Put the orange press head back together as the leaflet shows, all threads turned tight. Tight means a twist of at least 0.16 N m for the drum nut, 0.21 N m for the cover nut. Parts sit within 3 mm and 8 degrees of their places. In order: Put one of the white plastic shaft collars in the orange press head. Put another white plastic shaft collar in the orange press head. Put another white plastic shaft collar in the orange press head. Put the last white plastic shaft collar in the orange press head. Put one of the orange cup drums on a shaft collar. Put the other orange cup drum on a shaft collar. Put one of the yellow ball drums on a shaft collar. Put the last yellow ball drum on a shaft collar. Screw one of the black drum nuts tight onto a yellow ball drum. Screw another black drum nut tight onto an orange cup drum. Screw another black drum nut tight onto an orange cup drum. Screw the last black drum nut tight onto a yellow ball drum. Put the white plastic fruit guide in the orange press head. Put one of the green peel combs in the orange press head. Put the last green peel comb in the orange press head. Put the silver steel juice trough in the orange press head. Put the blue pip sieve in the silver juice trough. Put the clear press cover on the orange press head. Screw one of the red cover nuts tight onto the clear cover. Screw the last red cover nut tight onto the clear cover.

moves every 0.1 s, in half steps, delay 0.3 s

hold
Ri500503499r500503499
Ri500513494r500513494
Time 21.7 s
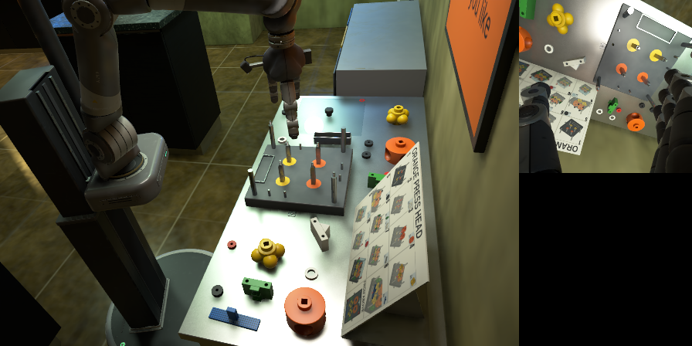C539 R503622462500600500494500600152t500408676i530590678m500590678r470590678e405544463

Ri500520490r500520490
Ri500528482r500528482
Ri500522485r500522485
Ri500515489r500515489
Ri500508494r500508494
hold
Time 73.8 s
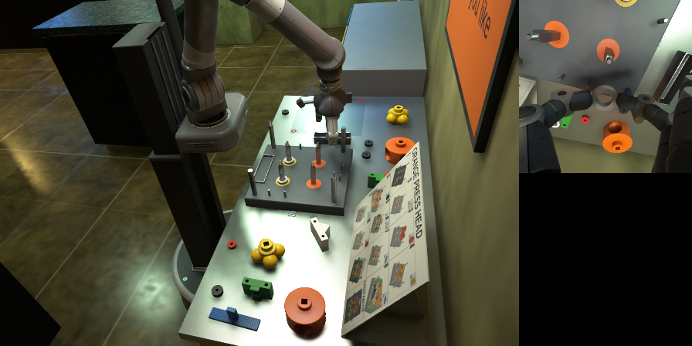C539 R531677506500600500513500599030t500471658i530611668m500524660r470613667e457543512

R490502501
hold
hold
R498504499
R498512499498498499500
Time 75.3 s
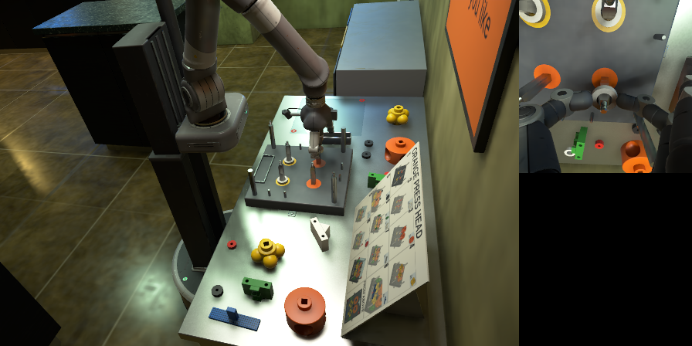C539 R525692507500600499527501596030t500471658i530611668m500524660r470613667e462546507

R499532497509500496500
R500524500508500498500
R500512500504500498500
hold
hold
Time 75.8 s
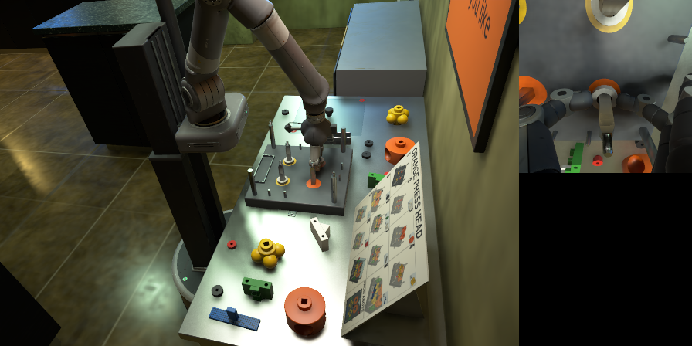C539 R525702507502600505527494596030t500471658i530611668m500524660r470613667e469551499

hold
Ri500502499
R500498500t500501500i500501500m500499500
Rt500499500m500501500
Rt500498500m500502500
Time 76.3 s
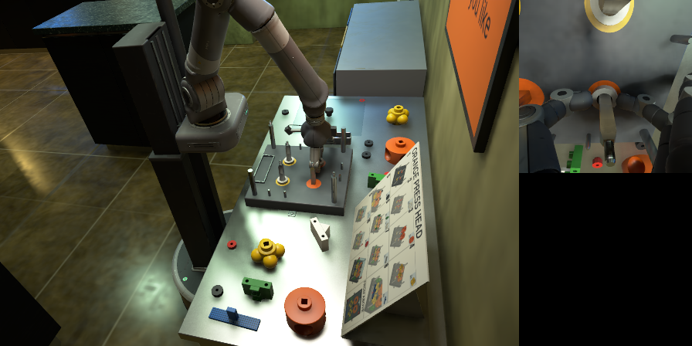C539 R525703507503600506527494596030t500471658i530611668m500524660r470613667e469551498

Rt500496500m500503500
R500496500t500495500m500504500
R500478500t500495500i500507495m500507500r500505496
R498464499r500507495
R498474499r500509492
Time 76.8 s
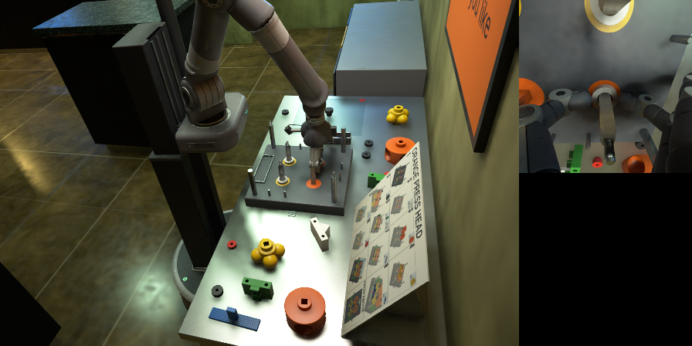C539 R525702507503600506527494596036t500468658i530611668m500527660r470613667e468551499

R500492500i500505496r500508493
Ri500505496
Ri500505496r500504497
R500496500t500497503i500505496m500505505
R501476498t500493511i500505495m500514518
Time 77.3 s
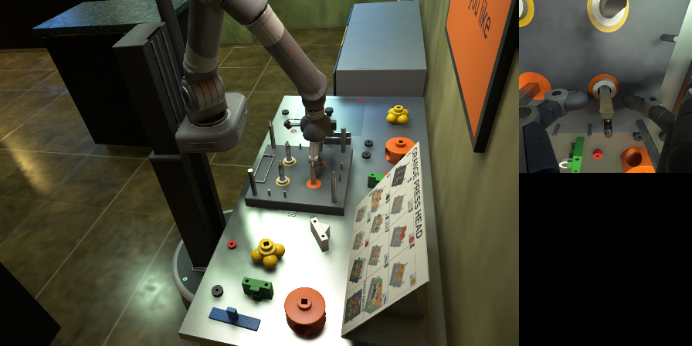C539 R525697507503600505527494596045t500465658i530617664m500533660r470623659e464548501

R504454498t500482517i500505496m500517516
R514434492502496501500t500482515
R531426484503492499500m500510503
R554434470504486500500t500494503i500504496
R575448460506480501500i500503497
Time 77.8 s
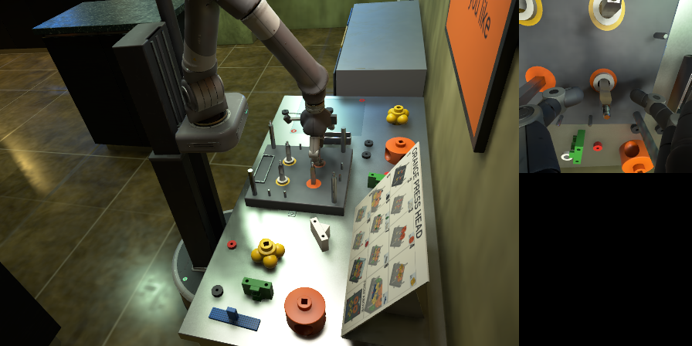C539 R526688506503600506525494597076t500450673i530622660m500549677r470625657e458545505

R592470451507476500500t500499499
R597490447507476500500
R598504448507476500500
R598512448506474499500
R596520449506474499500
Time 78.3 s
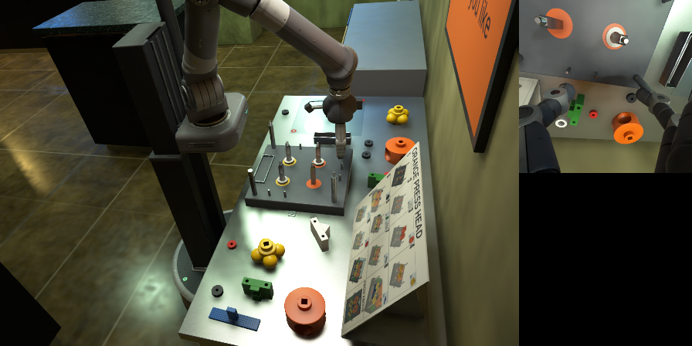C539 R547675495501599512507488599089t500443676i530622659m500556678r470625657e464552494

R592526451504476500500
R590536455504478500500
R583548458503480499500
R563558467503484499500
R543562477501490498500
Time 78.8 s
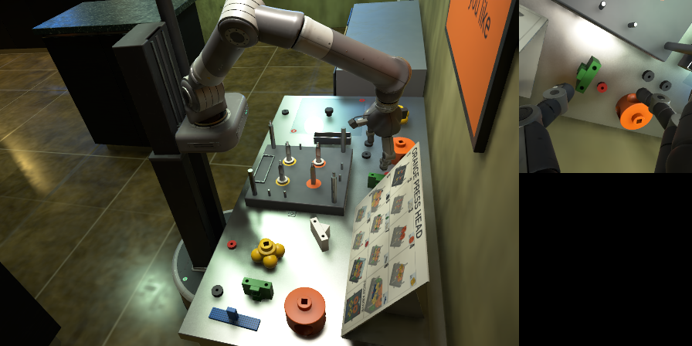C539 R573681481496598518483482597090t500442676i530622659m500556678r470625657e486573479

R524556489499494497500
R508544495
R502524501
R499506502
hold
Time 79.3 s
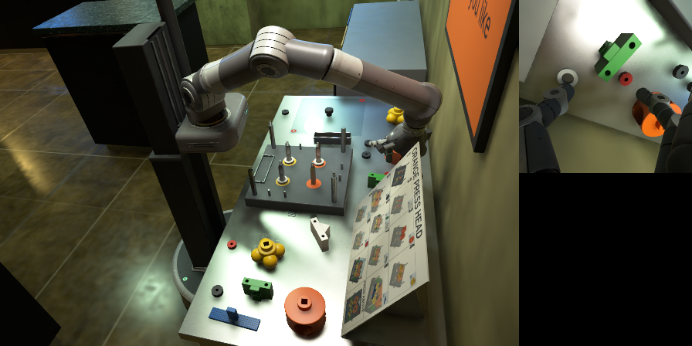C539 R583697475494598519474480594090t500442676i530622659m500556678r470625657e498590475

hold
R500510500
R498520499
R498528499
R498528499
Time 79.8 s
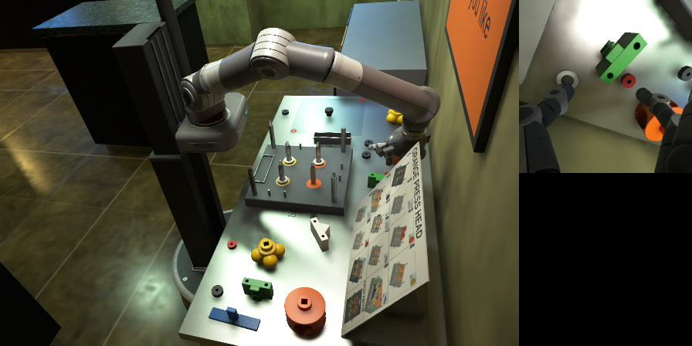C539 R583698475495598519474480595090t500442676i530622659m500556678r470625657e498590475

R500522500
R500514500
R500508500
R499504502e497506493
R503502511
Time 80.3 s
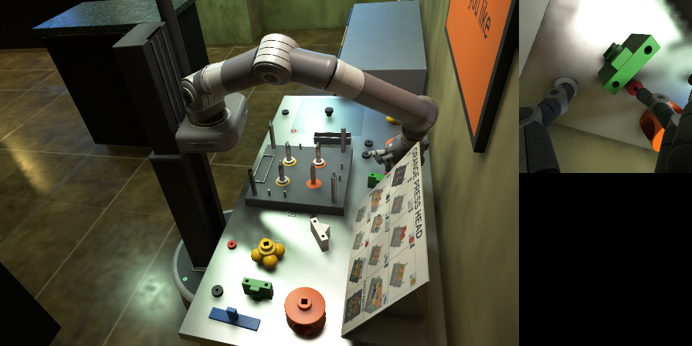C539 R583705475495598519474480595090t500442676i530622659m500556678r470625657e499593474

R508502521
R511502528
R511502528
R510502522
R507502519t500500499
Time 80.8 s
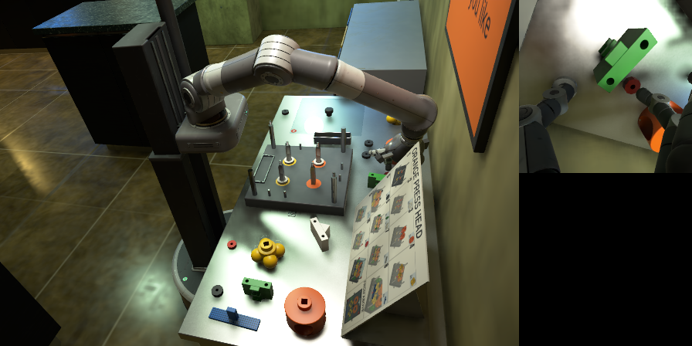C539 R585705479495598519474481595090t500442676i530622659m500556678r470625657e500593475

R505498510
R501492503
R500482500
R500472500
R500470500t500500501
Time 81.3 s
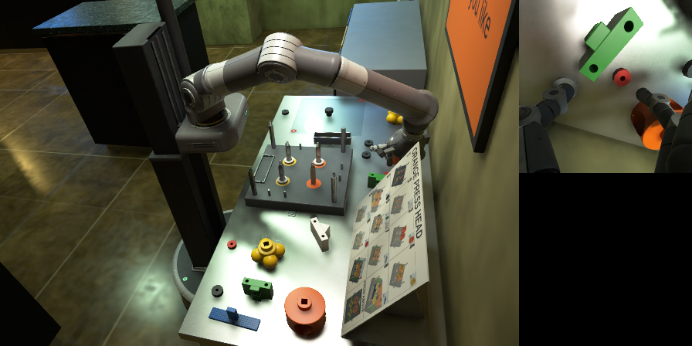C539 R586704483495598519474481595090t500442675i530622659m500556678r470625657e501593476

R498474499
R498486499
R500494500
hold
hold
